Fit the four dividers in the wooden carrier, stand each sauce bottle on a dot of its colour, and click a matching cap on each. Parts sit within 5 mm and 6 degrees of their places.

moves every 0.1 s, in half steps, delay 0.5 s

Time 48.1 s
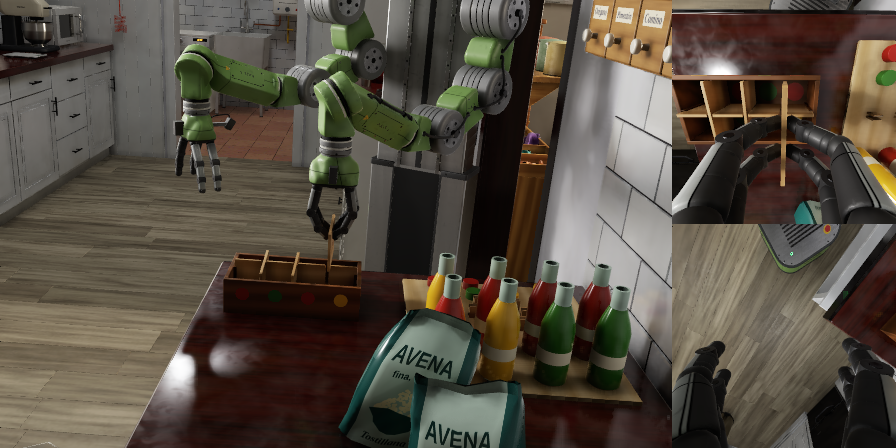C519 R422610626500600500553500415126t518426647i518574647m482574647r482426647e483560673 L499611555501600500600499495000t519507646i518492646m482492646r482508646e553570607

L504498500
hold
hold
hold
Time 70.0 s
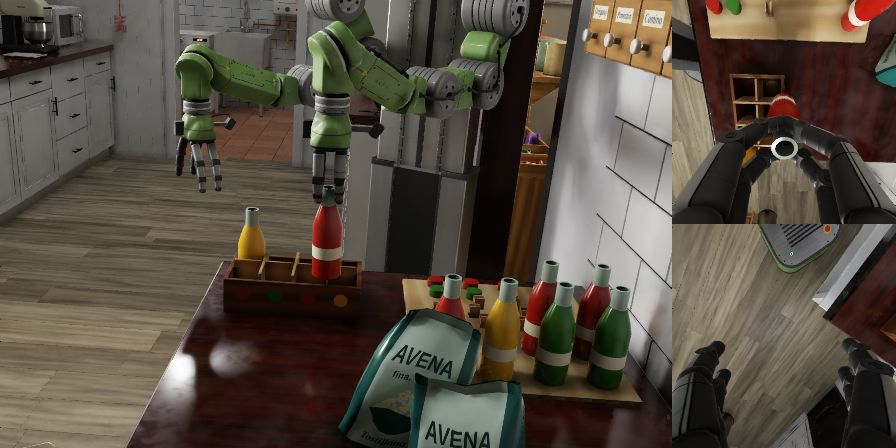C519 R422610626500600500553500415126t518426647i518574647m482574647r482426647e483560673 L495589539501600501496501400000t519504645i518495645m482496646r482505646e544548593

L451494516
L472494508
L488496503
L497496502
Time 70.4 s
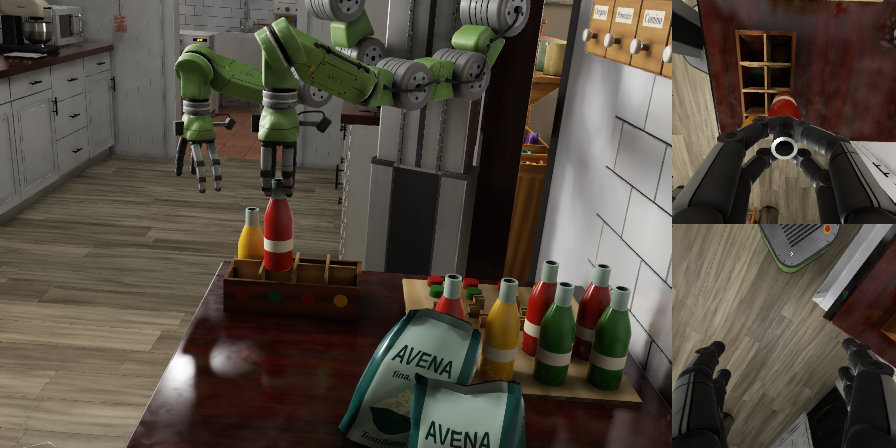C519 R422610626500600500553500415126t518426647i518574647m482574647r482426647e483560673 L472589545501600501496501400000t519504645i518495645m482496646r482505646e530544593

hold
hold
L504494502498500501500
hold
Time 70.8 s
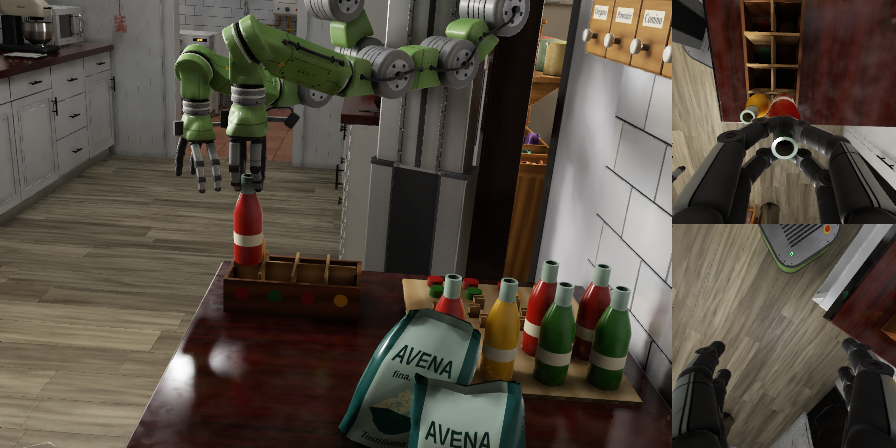C519 R422610626500600500553500415126t518426647i518574647m482574647r482426647e483560673 L460589549501600501496501400000t519504645i518495645m482496646r482505646e522539593

hold
hold
hold
L507496500
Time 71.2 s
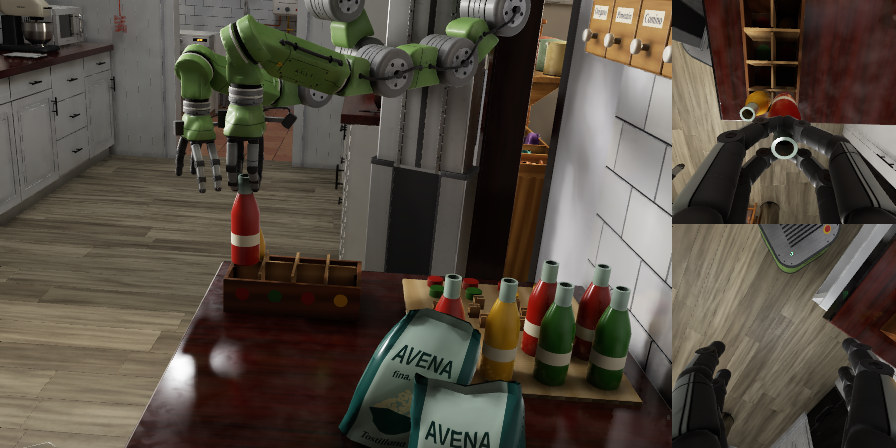C519 R422610626500600500553500415126t518426647i518574647m482574647r482426647e483560673 L459589549500600501496501400000t519504645i518495645m482496646r482505646e522539593

L510496501
hold
Le499476498
hold
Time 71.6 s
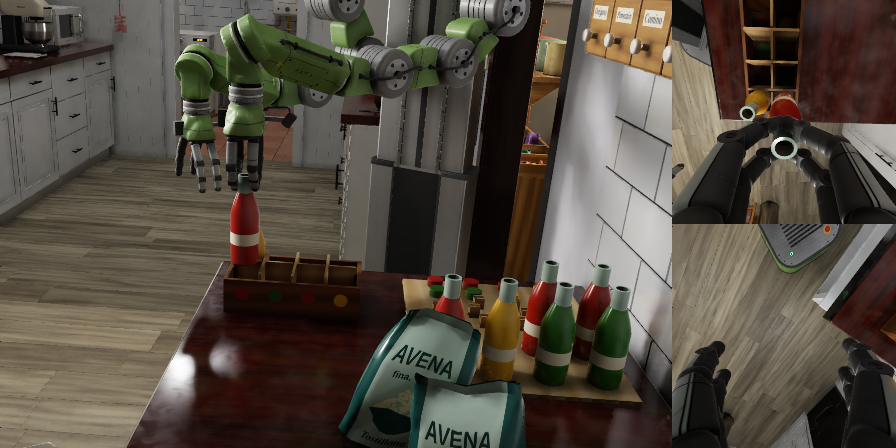C519 R422610626500600500553500415126t518426647i518574647m482574647r482426647e483560673 L459589549500600500496500400000t519504645i518495645m482496646r482505646e522540593

hold
L504506502
L502514503
L504522502
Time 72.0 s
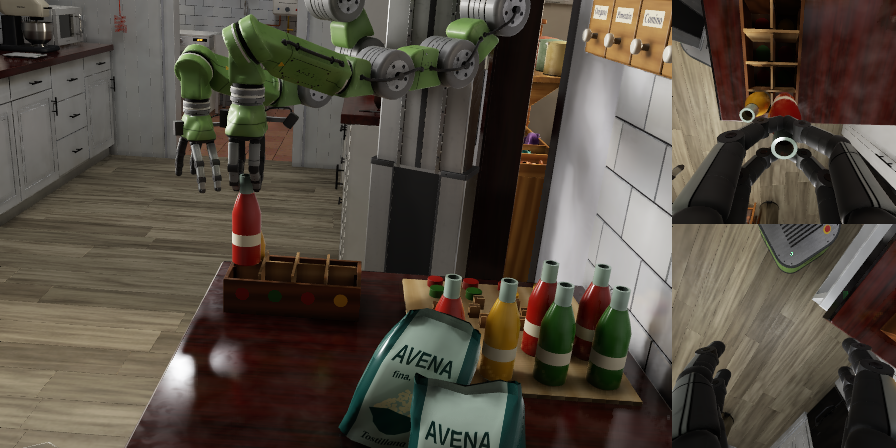C519 R422610626500600500553500415126t518426647i518574647m482574647r482426647e483560673 L460589549500600500496500400000t519504645i518495645m482496646r482505646e522540593

L503524501
L504530502
L504532502
L504542502
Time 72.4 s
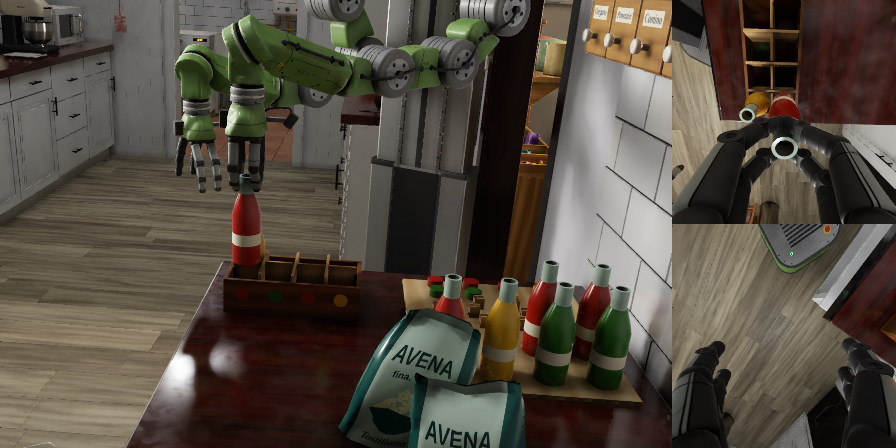C519 R422610626500600500553500415126t518426647i518574647m482574647r482426647e483560673 L460589549500600500496500400000t519504645i518495645m482496646r482505646e522540593

L504548502
L504546502
L504538502
L506528501
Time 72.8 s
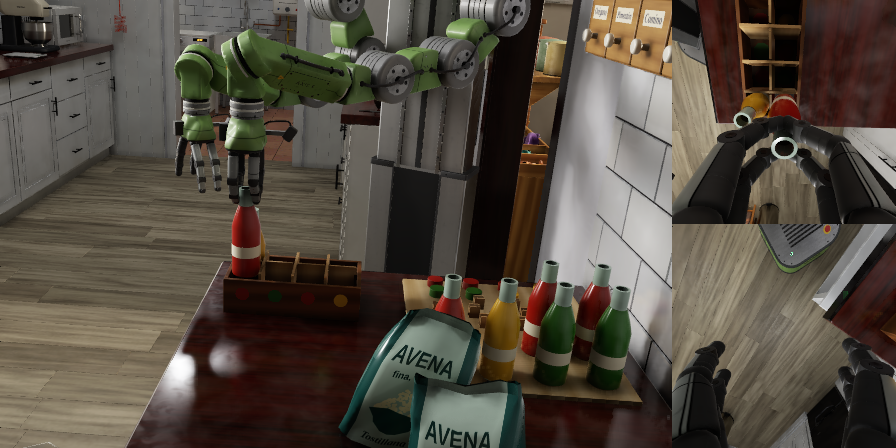C519 R422610626500600500553500415126t518426647i518574647m482574647r482426647e483560673 L460596549500600500496500400000t519504644i518495645m482496646r482505646e523542594

L506520501
L504508502
hold
hold
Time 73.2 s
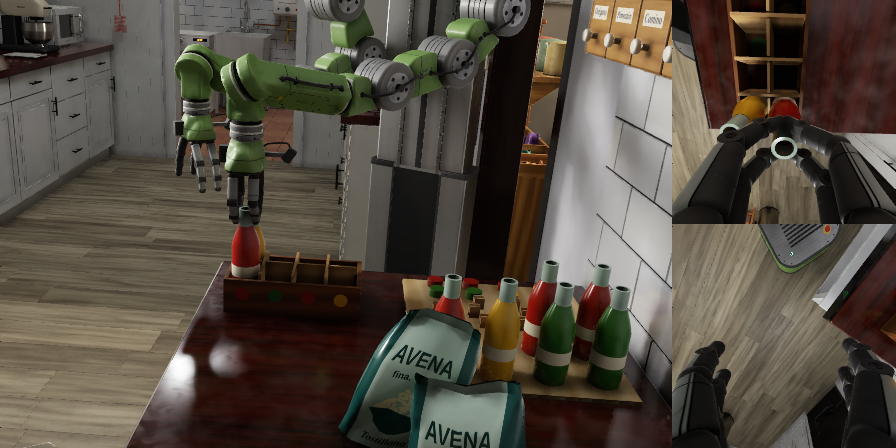C519 R422610626500600500553500415126t518426647i518574647m482574647r482426647e483560673 L460606549501600500496500400000t519504644i518495645m482496646r482505646e523546594

hold
L503506501t499472480i500540467r500457464
L506508501t499482488i500530479m500531477r500468477
L507508503t499502498i500505495m500506494r500494494
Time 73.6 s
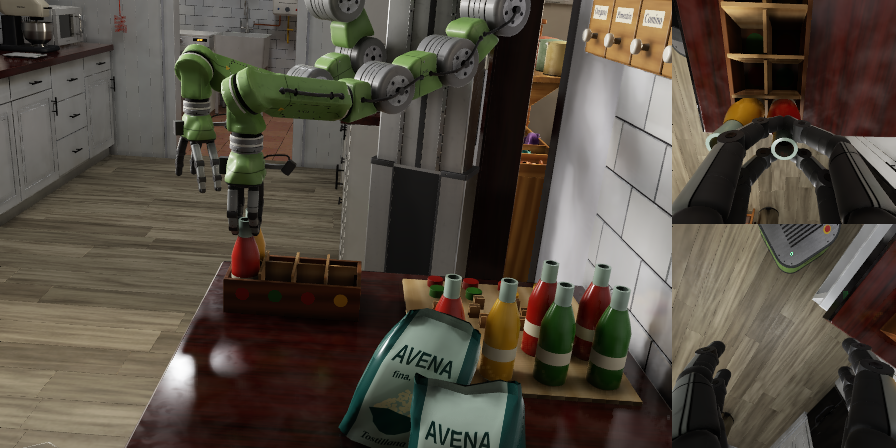C519 R422609626500600500553500415126t518426647i518574647m482574647r482426647e483560673 L460610549500600500496500400000t519503644i518495645m482496646r482505646e523547594

Lt500516502i500486501m500485500r500515500
L504494502t500517502i500483502m500483501r500517501
L503476501i500483504
L503450501i500491502m500492502
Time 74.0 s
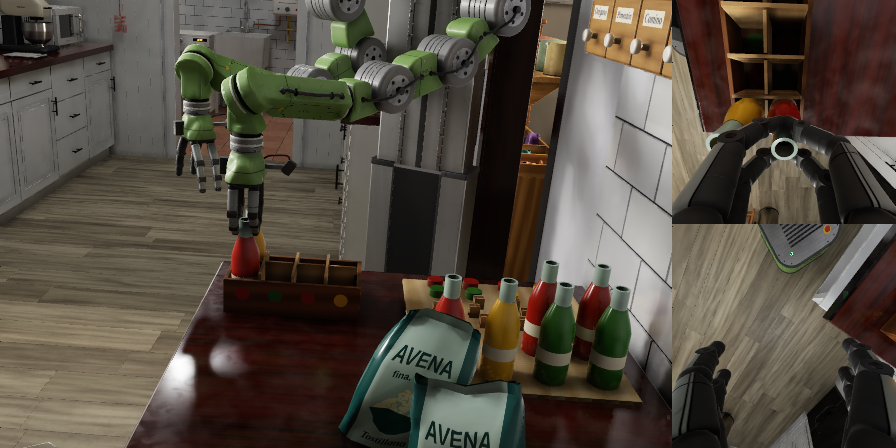C519 R422610626500600500553500415126t518426647i518574647m482574647r482426647e483560673 L460611549500600500496500400000t519503644i518495645m482496646r482505646e523547594

L507436503i500497501m500497501
L519438500
L533454496
L556476488
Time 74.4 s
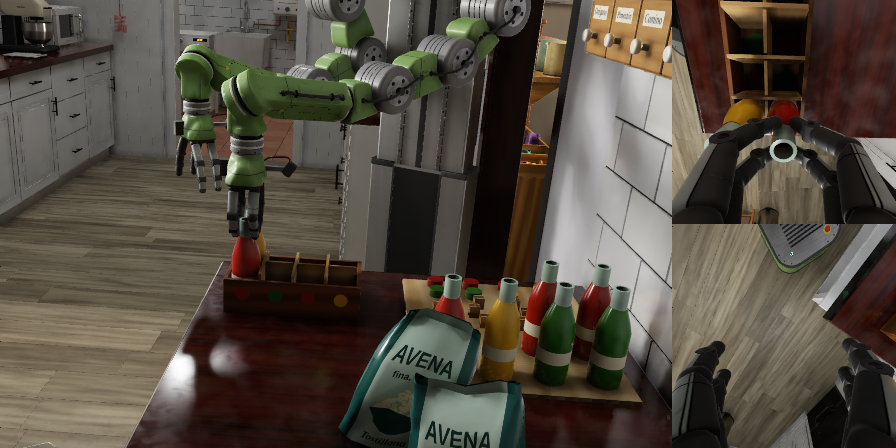C519 R422610626500600500553500415126t518426647i518574647m482574647r482426647e483560673 L460611549500600500496500400014t519517646i518486645m482486645r482514645e523548594

L575490481
L595500478
L604502475
L609502474
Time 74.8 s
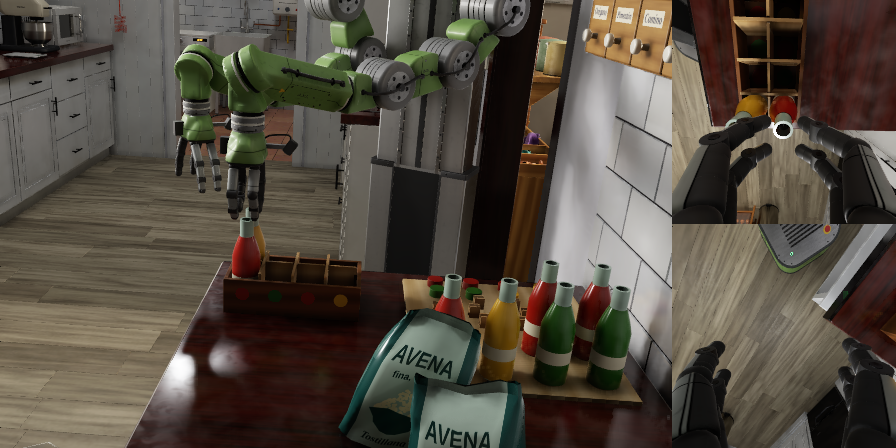C519 R422610626500600500553500415126t518426647i518574647m482574647r482426647e483560673 L461600549500600500496500400028t519522646i518478647m482478647r482522646e524546594

L609502474
L609502474
L611502473
L609502474
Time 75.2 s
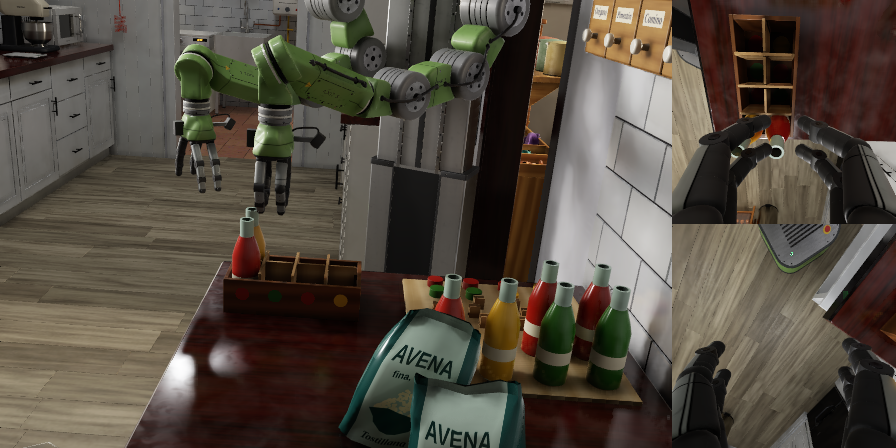C519 R422610626500600500553500415126t518426647i518574647m482574647r482426647e483560673 L475596546499600500496500400028t519522646i518477647m482478647r482522646e533551594

L609502474
L607502475
L607502475
L609502474
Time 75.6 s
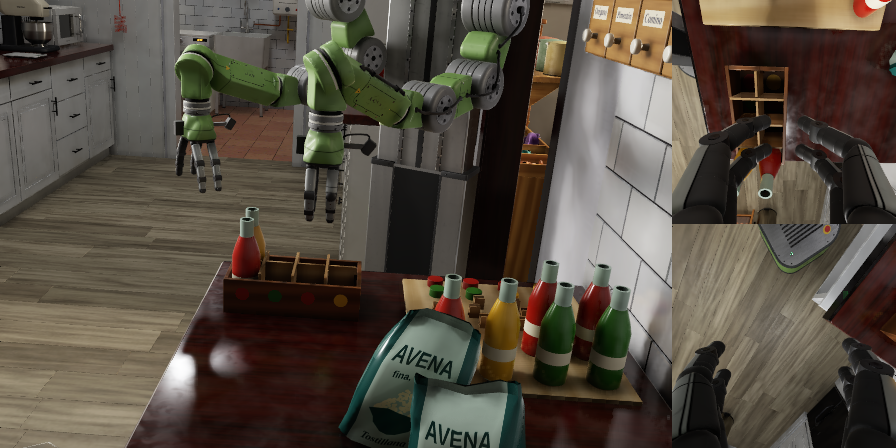C519 R422609626500600500553500415126t518426647i518574647m482574647r482426647e483560673 L494597541499600500496500400028t519522646i518477647m482478647r482522646e547556595

L609500474
L607500475
L606502476
L604502475
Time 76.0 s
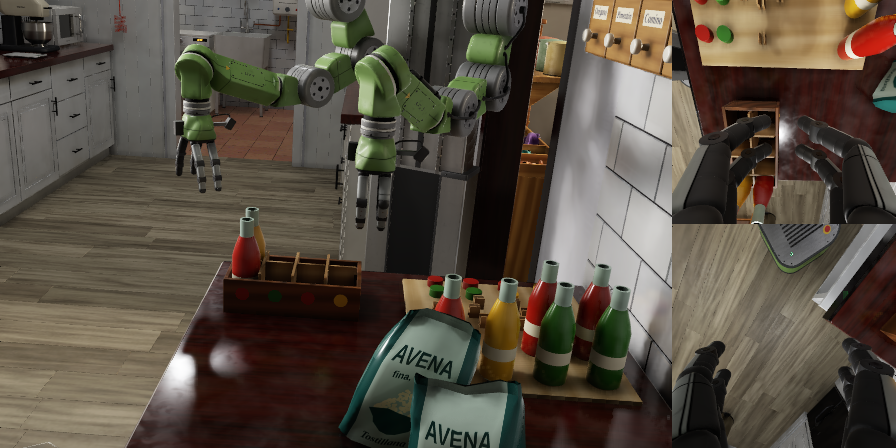C519 R422610626500600500553500415126t518426647i518574647m482574647r482426647e483560673 L520597534499600500496500400028t519522646i518477647m482478647r482522646e559558597

L604500475
L606500476
L606502476
L606504476
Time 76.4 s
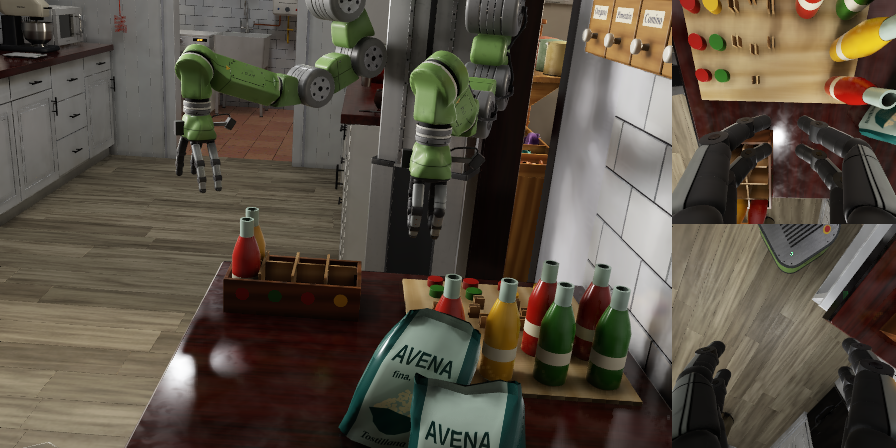C519 R422609626500600500553500415126t518426647i518574647m482574647r482426647e483560673 L543598528499600500496500400028t519522646i518477647m482478647r482522646e569558597

L601508477
L589512480
L573514485
L550512490
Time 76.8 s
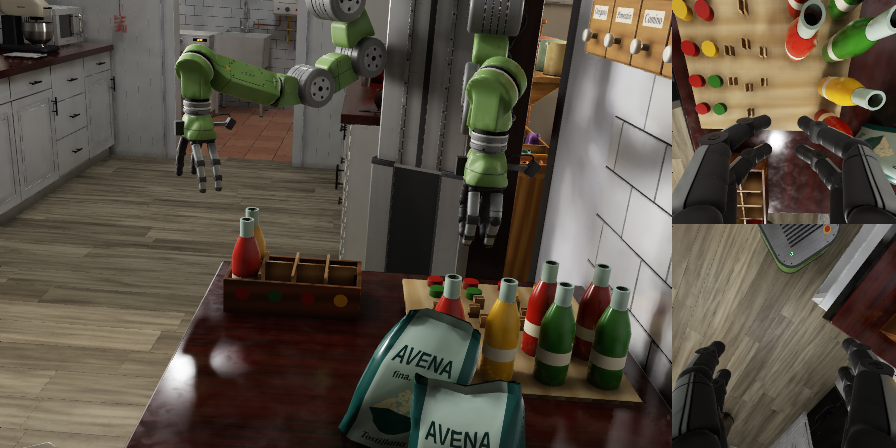C519 R422609626500600500553500415126t518426647i518574647m482574647r482426647e483560673 L565598522499600500496500400028t519522646i518477647m482478647r482522646e577558595

L532508494
L516504499
L504500502
hold
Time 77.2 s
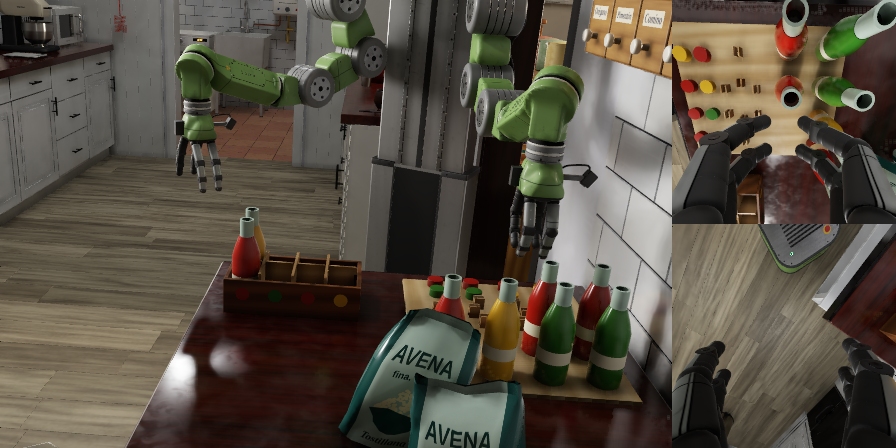C519 R422609626500600500553500415126t518426647i518574647m482574647r482426647e483560673 L586600517499600500496500400028t519522646i518477647m482478647r482522646e584557591

hold
hold
hold
L499498503
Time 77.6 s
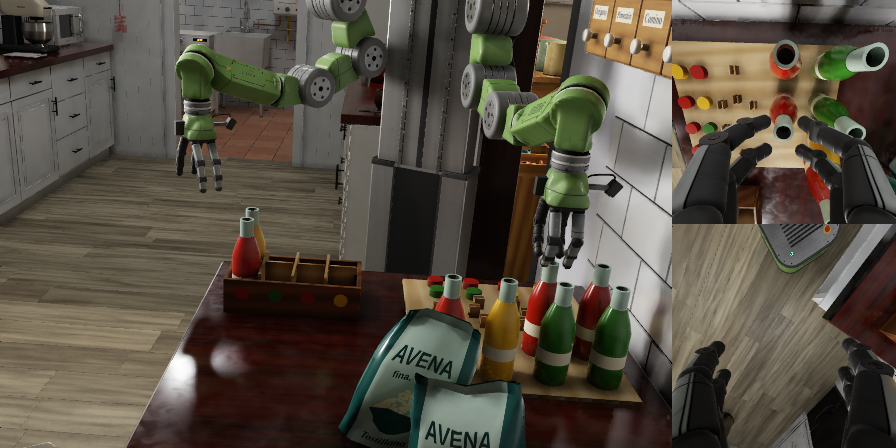C519 R422609626500600500553500415126t518426647i518574647m482574647r482426647e483560673 L594602515500600500496500400028t519522646i518477647m482478647r482522646e587557590

L497498502
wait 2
L499498503
hold
L499502503t500496500i500505500m500505500r500496500
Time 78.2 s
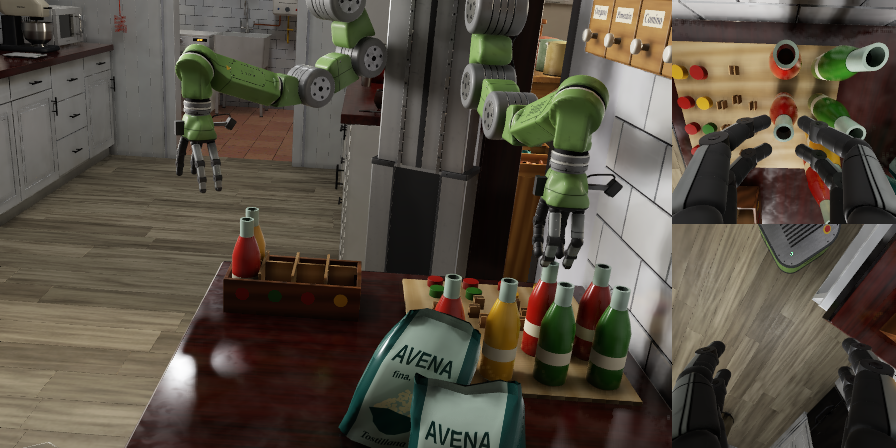C519 R422609626500600500553500415126t518426647i518574647m482574647r482426647e483560673 L594602515500600500496500400028t519522646i518477647m482478647r482522646e587558590

L499510503i500506500
L500518504t500496500i500506500m500505500r500495500
L500526504t500496500i500506500m500505500r500495500
L499528503t500496500i500506500m500505500r500495500
L501524502t500496501i500506500m500505500r500495500
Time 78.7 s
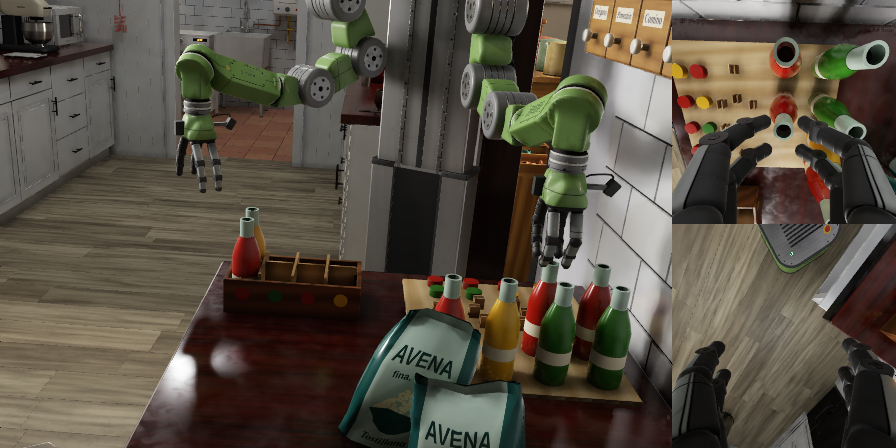C519 R422609626500600500553500415126t518426647i518574647m482574647r482426647e483560673 L593602515500600500496500400028t519522646i518478647m482478647r482522646e587558590

L501514502t500496501i500506500m500505500r500495500
Lt500495500i500506500m500505500r500495500
L499500503t500494500i500501499m500506500r500495500
Lt500494500m500506500r500495500
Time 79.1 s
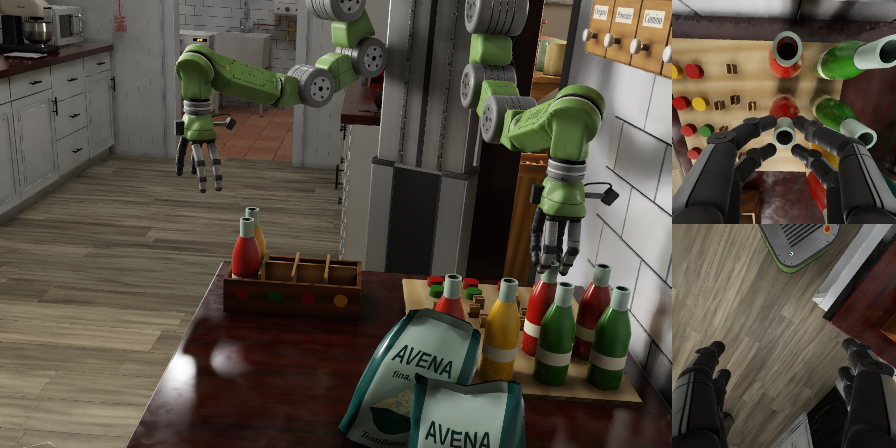C519 R422609626500600500553500415126t518426647i518574647m482574647r482426647e483560673 L593607515500600500496500400015t519516646i518485647m482485647r482516646e587560590

Lt500500499r500495500
Lt500496498i500508497m500506497r500495498
Lt500487494i500523490m500519489r500482490
Lt500478487i500532481m500530479r500470480
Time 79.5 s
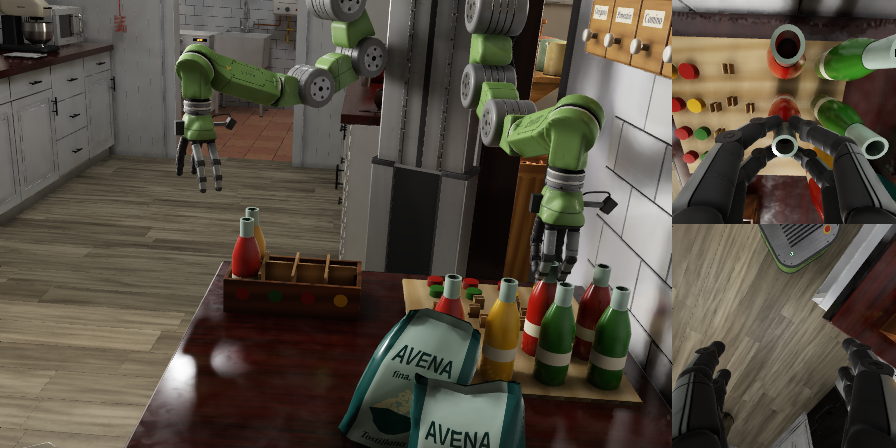C519 R422609626500600500553500415126t518426647i518574647m482574647r482426647e483560673 L593610515500600500496500400004t519511647i518491647m482491647r482510647e587562591

Lt500477486i500532479m500533477r500467478
hold
hold
hold
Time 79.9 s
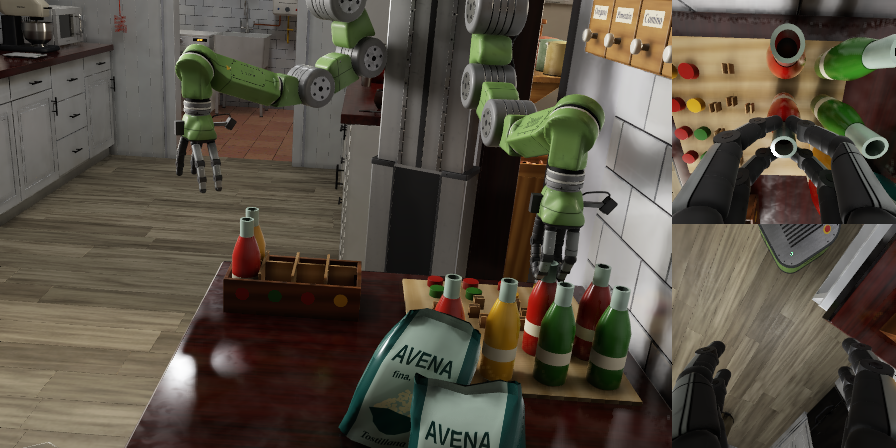C519 R422609626500600500553500415126t518426647i518574647m482574647r482426647e483560673 L593610515500600500496500400000t519508646i518492646m482494647r482507647e587562591

hold
L499496503
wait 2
L499492503
L498486504
L492476505
L483466511
L470452516t499477485i500533477m500534476r500466476
L456444520t499474483i500537473m500537472r500463472
L439440527t499471480i500540468m500540467r500459467
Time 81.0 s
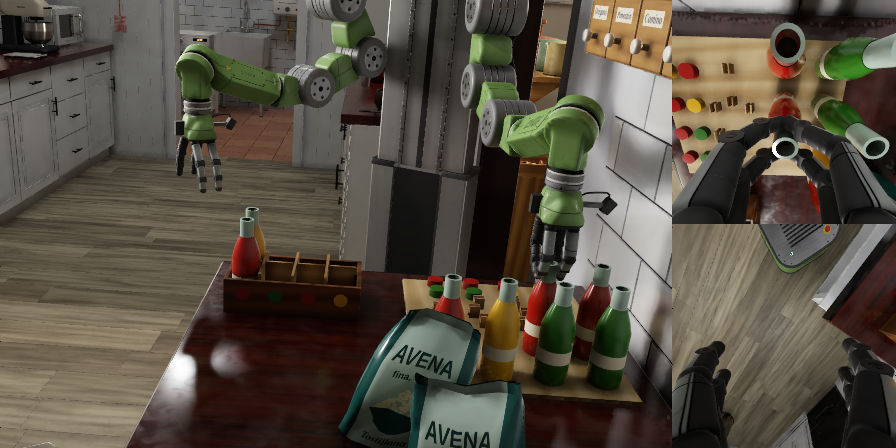C519 R422609626500600500553500415126t518426647i518574647m482574647r482426647e483560673 L593610515500600500496500400000t519505645i518495645m482496645r482506646e587562591

L426442532t499470479i500541466m500541465r500458465
L416448536
L410456540
L403470544
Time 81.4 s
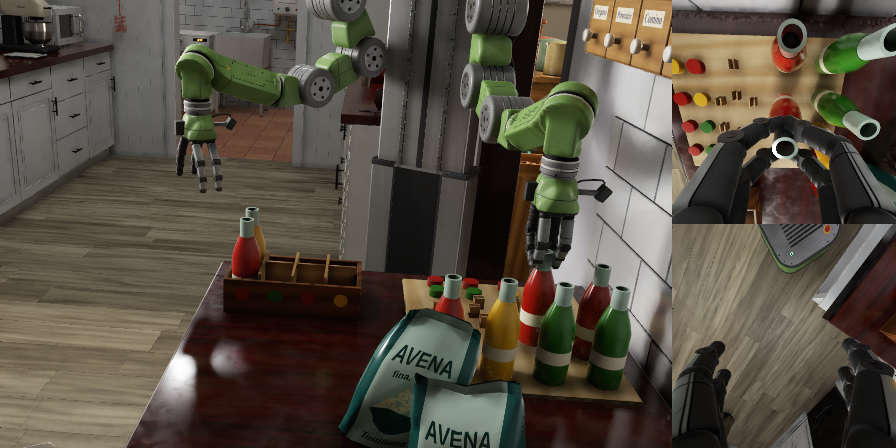C519 R423609626500600500553500415126t518426647i518574647m482574647r482426647e483560673 L589604517500600500496500400000t519505645i518495645m482496645r482506646e585559592

L398482545
L398490545
L398494545
L396496544
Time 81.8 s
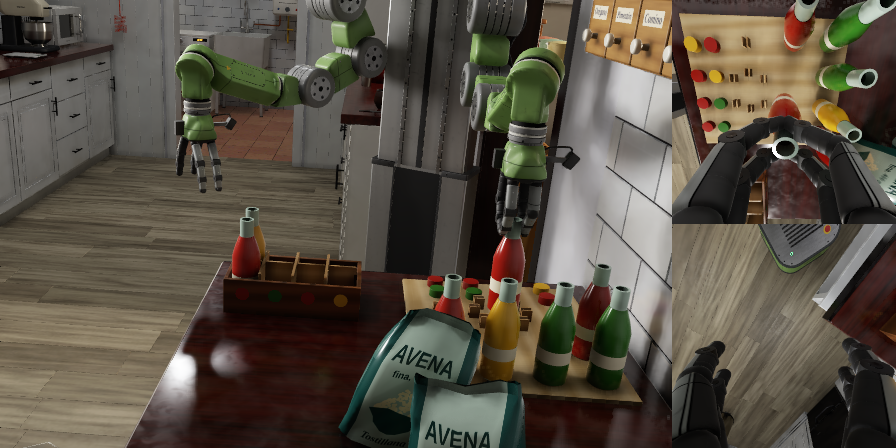C519 R422609626500600500553500415126t518426647i518574647m482574647r482426647e483560673 L575592523500600499496499400000t519504645i518495645m482496645r482505645e580554596

Re499502498 L396498544e466488514
L398498545e466488510
Re499504498 L398496545e465488508
L398496545e459494502
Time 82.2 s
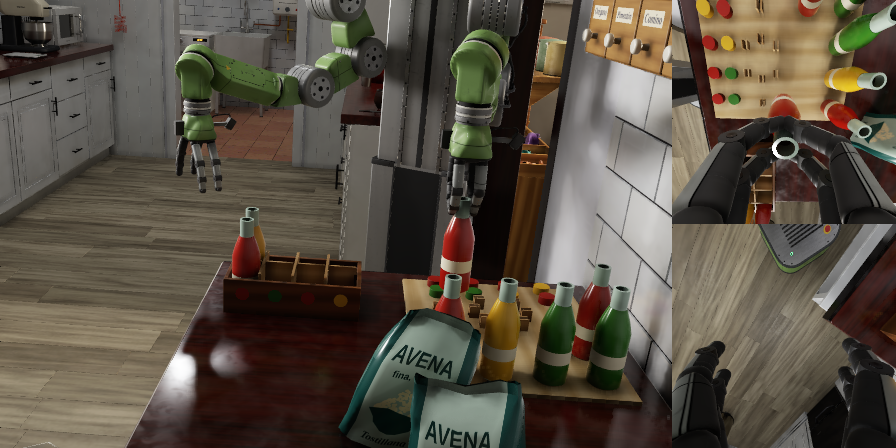C519 R422609626500600500553500415126t518426647i518574647m482574647r482426647e483560673 L554588532501600500496500400000t519504645i518495645m482496645r482505645e573553602

L400494544e458490500
Re499502498 L400498544e456486502
L398496545e452484499
Re499494498 L398496545e447490498
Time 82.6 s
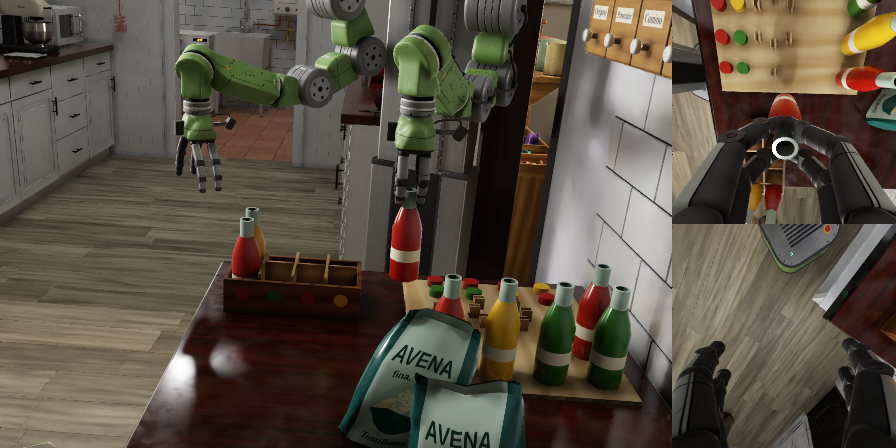C519 R422609626500600500553500415126t518426647i518574647m482574647r482426647e483560673 L531588541501600500496500400000t519504645i518495645m482496645r482505645e566552605

L402496543e443496496
L407496540e444494497
L416496536
L435494529
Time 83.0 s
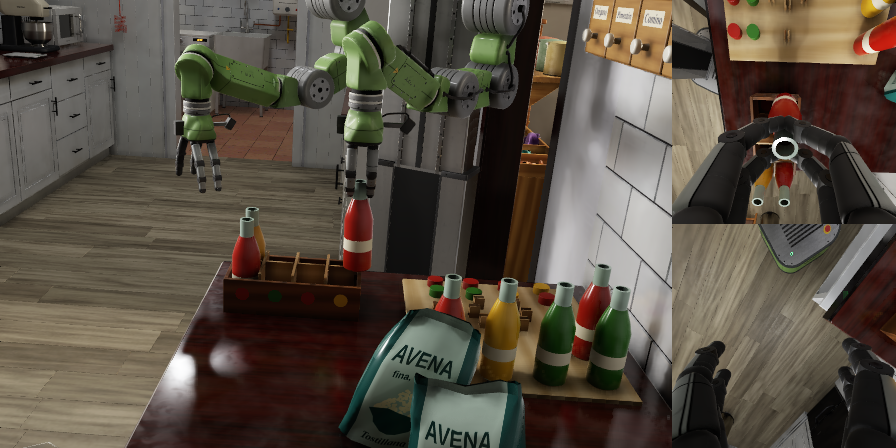C519 R422609626500600500553500415126t518426647i518574647m482574647r482426647e483561673 L509589550501600500496500400000t519504645i518495645m482496645r482505645e557549606

L454494521
L472496513
L487496506
L498496504
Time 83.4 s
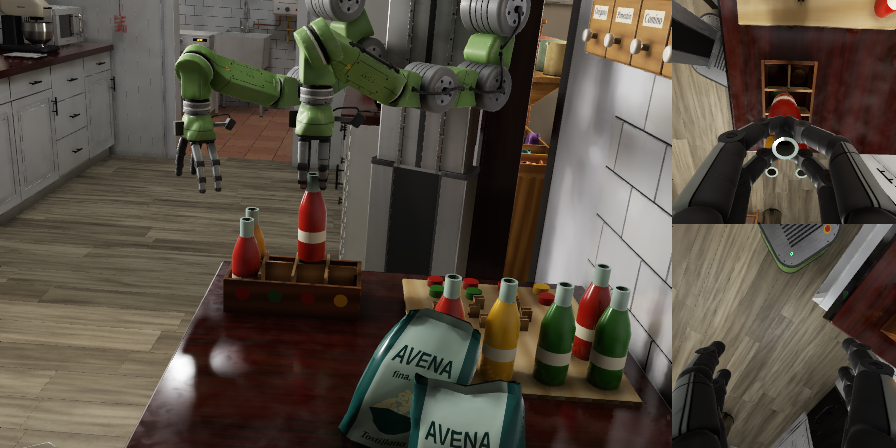C519 R422610626500600500553500415126t518426647i518574647m482574647r482426647e483561673 L490589558501600500496500400000t519504645i518495645m482496645r482505645e545548606

hold
hold
hold
hold
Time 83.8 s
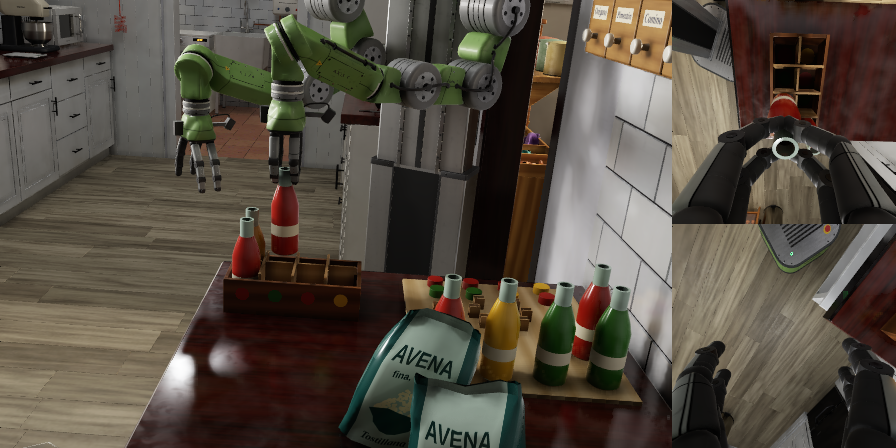C519 R422610626500600500553500415126t518426647i518574647m482574647r482426647e483561673 L476589564501600500496500400000t519504645i518495645m482496645r482505645e538546606

hold
L506496499
hold
hold
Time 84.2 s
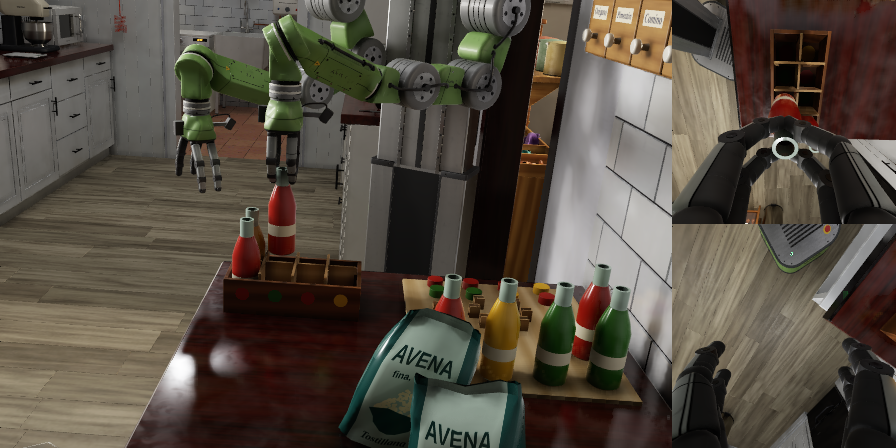C519 R422610626500600500553500415126t518426647i518574647m482574647r482426647e483561673 L475589564500600500496500400000t519504645i518495645m482496645r482505645e537547606

hold
L504506502
L504516502
L504524502
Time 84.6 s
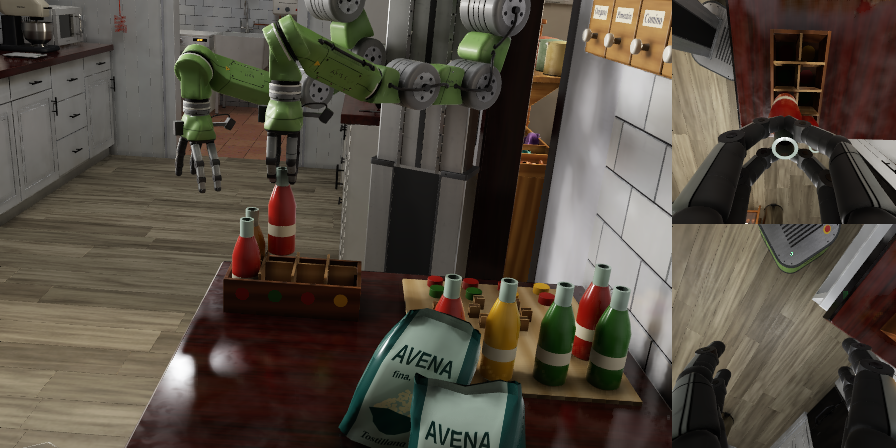C519 R422610626500600500553500415126t518426647i518574647m482574647r482426647e483561673 L475589564500600500496500400000t519504645i518495645m482496645r482505645e538547606

L504526502
L504530502
L504534502
L503542501
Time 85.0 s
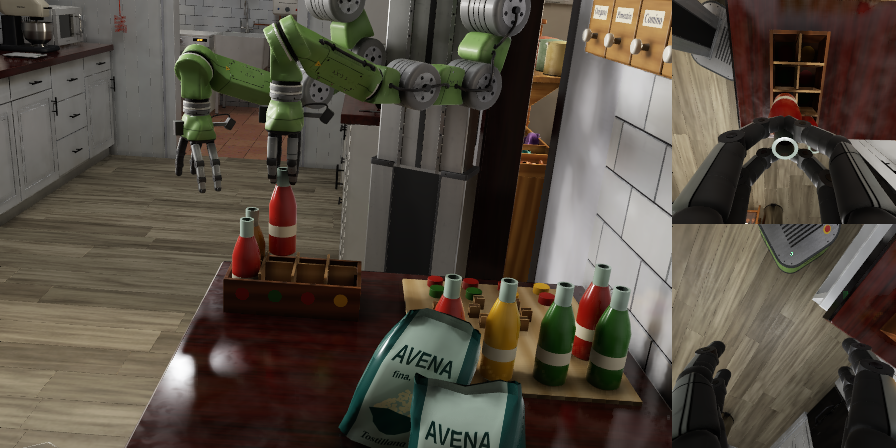C519 R422610626500600500553500415126t518426647i518574647m482574647r482426647e483561673 L476589564500600500496500400000t519504645i518495645m482496645r482505645e538547606

L503548501
L503548501
L504540502
L504528502
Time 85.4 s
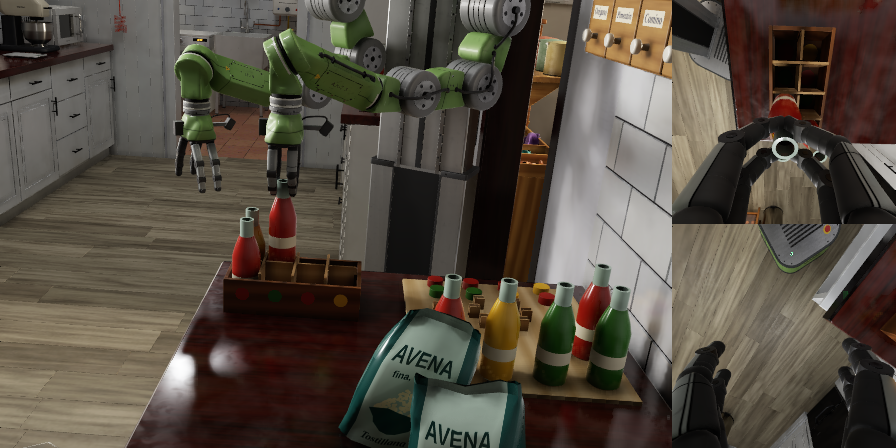C519 R422610626500600500553500415126t518426647i518574647m482574647r482426647e483561673 L476596564500600500496500400000t519504645i518495645m482496645r482505645e538551606

L504520502
L503508501
hold
hold
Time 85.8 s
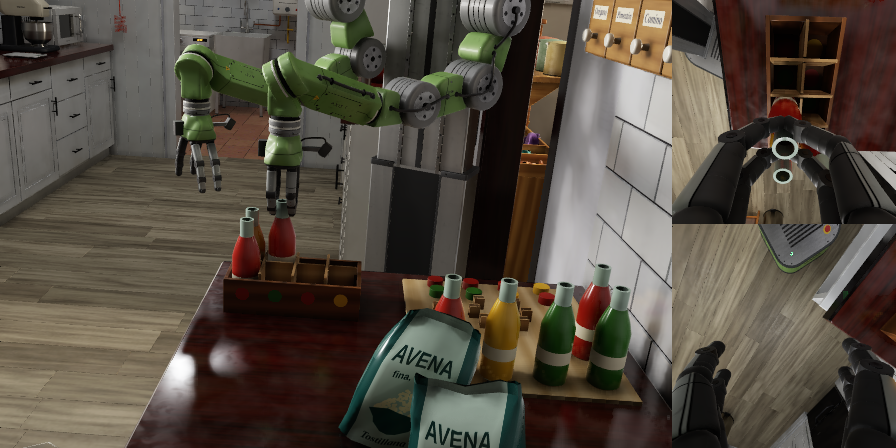C519 R422610626500600500553500415126t518426647i518574647m482574647r482426647e483561673 L476606564501600500496500400000t519504645i518495645m482496645r482505645e539557606

hold
L504508502t500474482i500537471m500537470r500462471
L504510502t500490493i500518488m500518488r500481488
Lt500510500i500493499m500492499r500506499
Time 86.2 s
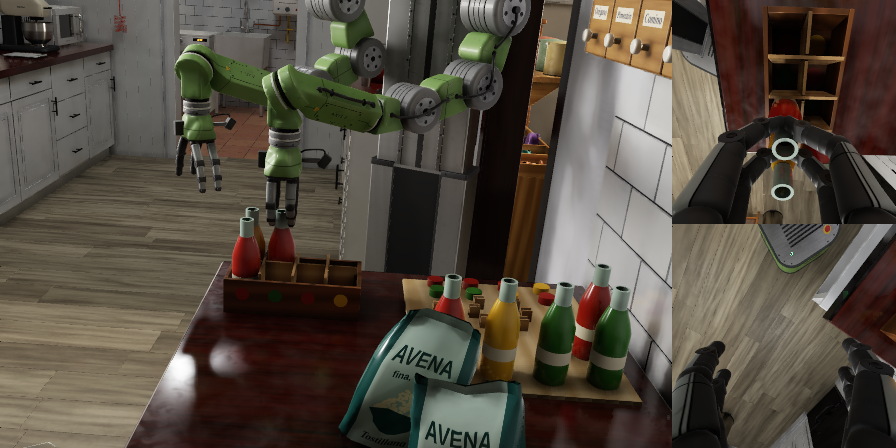C519 R422609626500600500553500415126t518426647i518574647m482574647r482426647e483561673 L476610564500600500496500400000t519504645i518495645m482496645r482505645e539559607

Lt499517502i500483502m500482502r500516501
L504492502i500483503
L503472501t499511502i500487503m500488502r500513502
L503446501t500503500i500495501r500505501
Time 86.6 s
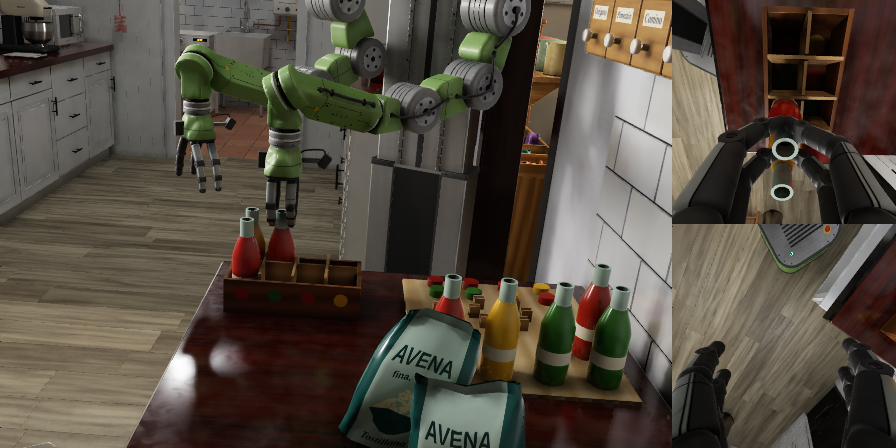C519 R422610626500600500553500415126t518426647i518574647m482574647r482426647e483561672 L476610564500600500496500400000t519504645i518495645m482496645r482505645e539559607

L507432500
L519440493
L536460482
L560480467
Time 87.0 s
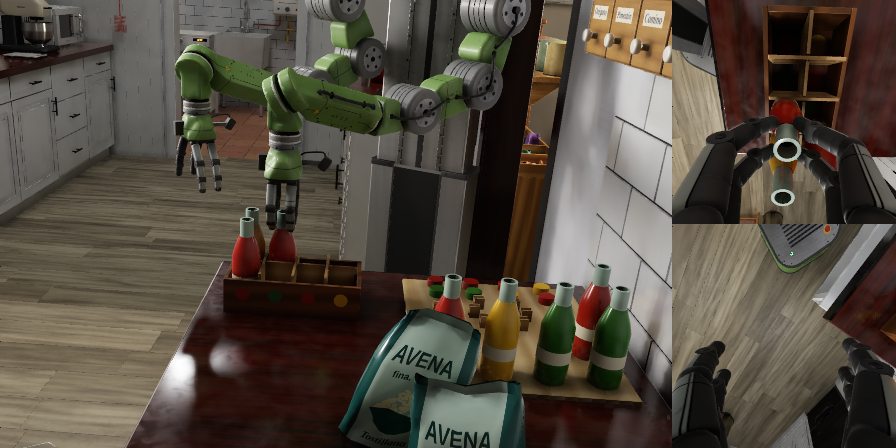C519 R422610626500600500553500415126t518426647i518574647m482574647r482426647e483561673 L476611564500600500496500400020t518519646i518483646m482483646r482517646e539559607

L580494455
L594500446
L599500443
L600500442
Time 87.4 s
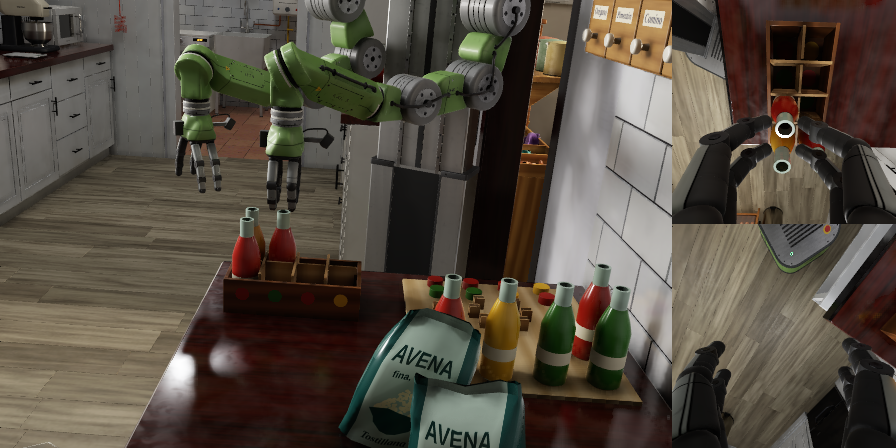C519 R422610626500600500553500415126t518426647i518574647m482574647r482426647e483561673 L477599564500600500496500400028t518522646i518478647m482478647r482522647e539554606

L600500442
L600502442
L599502443e538492481
Re499498498 L600502442e536488482
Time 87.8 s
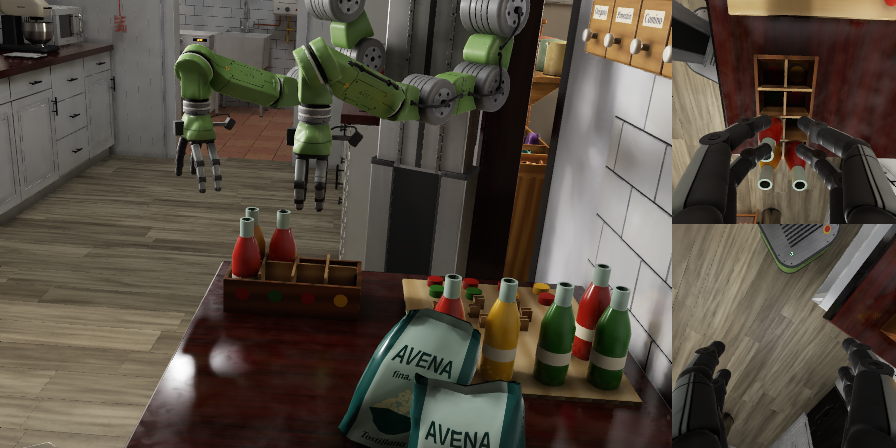C519 R422610626500600500553500415126t518426647i518574647m482574647r482426647e483561673 L492597554500600500496500400028t518522646i518478647m482478647r482522647e548554604

L600500442
L599502443
L599500440
L599500443
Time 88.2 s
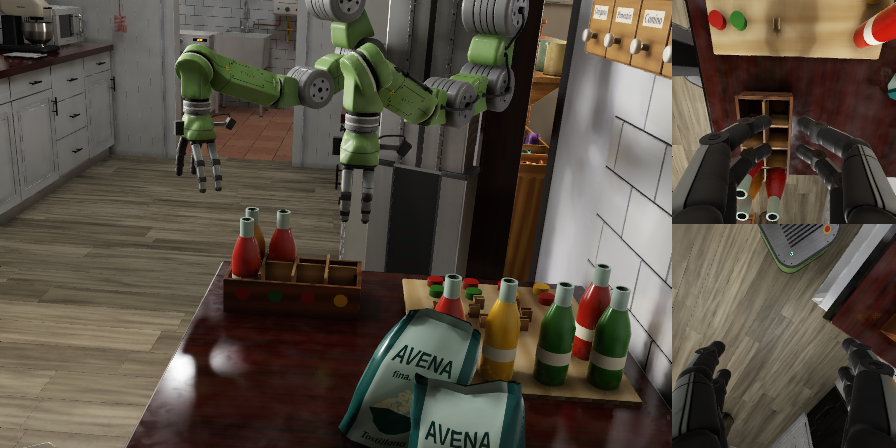C519 R422609626500600500553500415126t518426647i518574647m482574647r482426647e483561673 L513597542499600500496500400028t518522646i518478647m482478647r482522647e558555601

L599500443
L599500443
L599500443
L599500443
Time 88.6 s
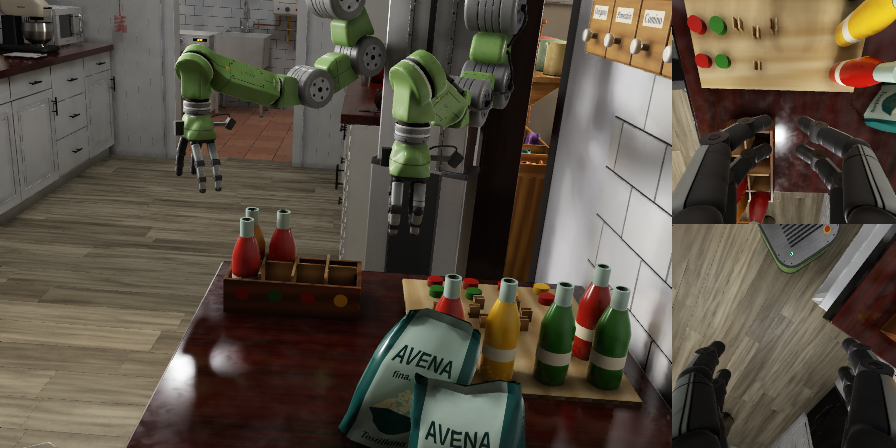C519 R422610626500600500553500415126t518426647i518574647m482574647r482426647e483561673 L534598529500600500496500400028t518522646i518478647m482478647r482522647e565553597

L599500443
L599502443
L595506445
L585512451
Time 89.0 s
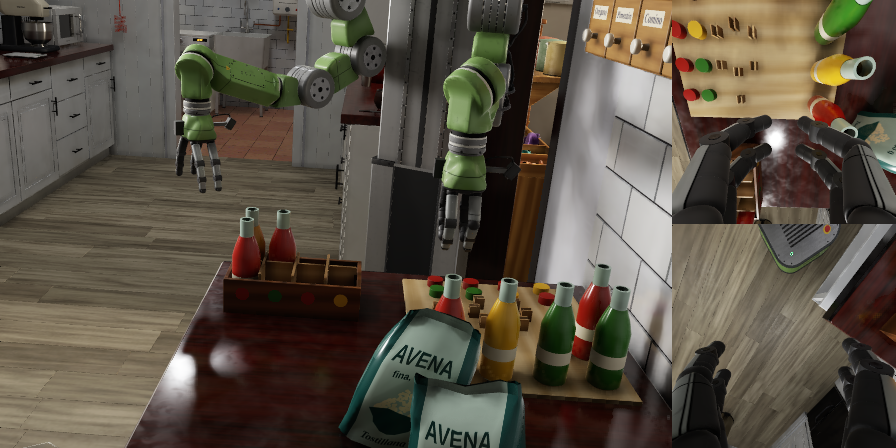C519 R422609626500600500553500415126t518426647i518574647m482574647r482426647e483561673 L555598516500600501496501400028t518522646i518478647m482478647r482522647e572550589

L572516460
L549514472
L530508484
L513502494
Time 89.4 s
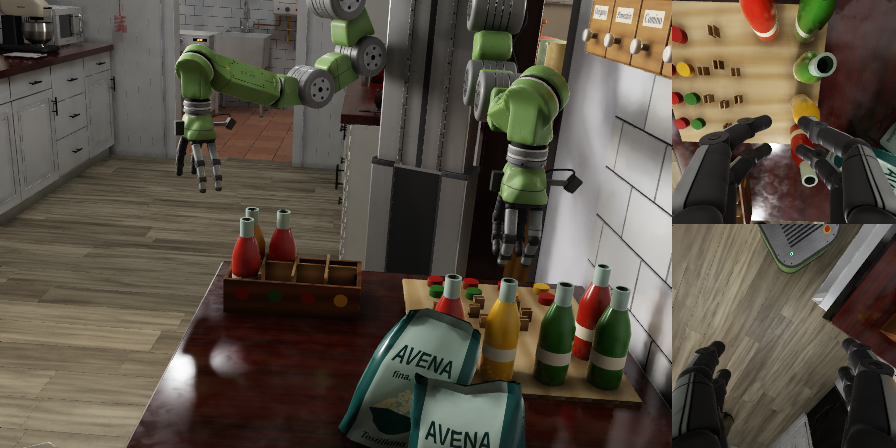C519 R422609626500600500553500415126t518426647i518574647m482574647r482426647e483561673 L575599503500600501496501400028t518522646i518478647m482478647r482522647e580547579

L503500501
hold
hold
hold
